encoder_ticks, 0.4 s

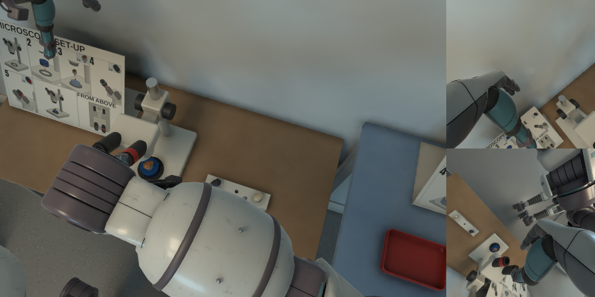R joints 151 49 -65 133 -51 90 70, 448 -65 454, 60 47 -65, -68 -12 -72, 33, tips 21 21 153, 22 95 154, 9 55 93. L joints 151 53 -75 113 -94 98 -121, 666 193 497, 0 0 -100, -100 0 0, 119, tips 21 14 152, 30 -130 154, 6 -130 154. Torso joints 287. Base. Camera 346 -333 1107, 35 18 -92, 48 -88 1
3764,2607,1309,3566,1464,3071,2848,33,21,21,153,22,95,154,9,55,93,3766,2646,1197,3331,974,3164,671,119,21,14,152,30,-130,154,6,-130,154,287,0,0,2048

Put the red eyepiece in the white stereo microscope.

done
